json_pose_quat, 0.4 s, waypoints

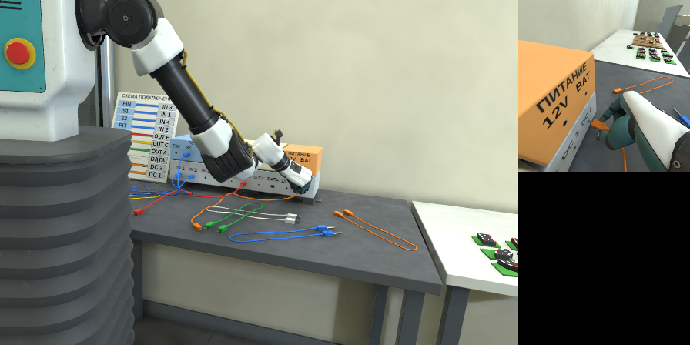R 457 -623 65, 53 -16 -83, -30 -95 -1, 5, tips 15 32 124, 16 59 126, 6 45 62, -10 43 56, -22 42 51. Base. Camera -725 -370 395, 97 -9 -23, -8 -100 6
{"arm": {"position": [0.457, -0.623, 0.065], "rotation": [0.041, 0.946, -0.146, 0.287], "gripper": 0.005, "thumb": [0.015, 0.032, 0.124], "index": [0.016, 0.059, 0.126], "middle": [0.006, 0.045, 0.062], "ring": [-0.010, 0.043, 0.056], "little": [-0.022, 0.042, 0.051]}, "base": [0.000, 0.000, 0.000]}

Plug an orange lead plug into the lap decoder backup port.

{"arm": {"position": [0.461, -0.626, 0.066], "rotation": [0.051, 0.941, -0.170, 0.287], "gripper": 0.000, "thumb": [0.017, 0.045, 0.121], "index": [0.018, 0.046, 0.122], "middle": [0.006, 0.045, 0.063], "ring": [-0.010, 0.043, 0.055], "little": [-0.021, 0.041, 0.051]}}
